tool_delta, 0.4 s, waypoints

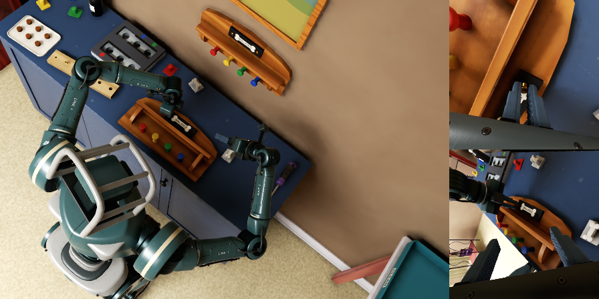R 238 1453 652, -56 62 55, 79 59 13, 75. L 35 1615 820, -1 100 0, 38 0 93, 10. Base. Camera 1671, 14 91 38, 99 -16 0

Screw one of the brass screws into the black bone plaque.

R500500500 L499505503500499500490 B500500500
